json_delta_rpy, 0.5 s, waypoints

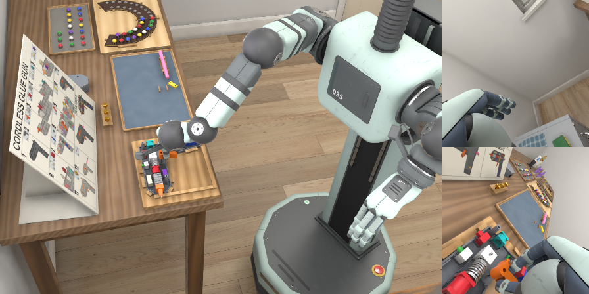R 520 -244 58, -6 -3 -100, -39 -92 5, 2, tips 16 29 105, 15 49 106, 6 38 53, -8 36 47. L 419 310 305, 0 0 -100, -100 0 0, 81, tips 13 10 103, 18 -89 104, 3 -89 105, -11 -90 102. Base. Camera 1007 569 1096, -44 -53 -73, -80 60 4

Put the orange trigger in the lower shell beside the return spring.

{"right": {"position": {"x": -0.1, "y": -0.3, "z": -18.2}, "grip": 0.00, "thumb": {"thumb_x": 1.3, "thumb_y": 16.9, "thumb_z": -6.0}, "index": {"index_x": 1.3, "index_y": -17.0, "index_z": -7.2}, "middle": {"middle_x": 0.0, "middle_y": 0.1, "middle_z": 0.0}, "ring": {"ring_x": 0.0, "ring_y": 0.1, "ring_z": 0.0}}, "left": {"position": {"x": -0.1, "y": -0.1, "z": 0.0}, "rotation": {"roll": 0.1, "pitch": 0.0, "yaw": 0.0}}, "base": {"forward": 0.0, "left": 0.1, "turn_left": 0.0}}
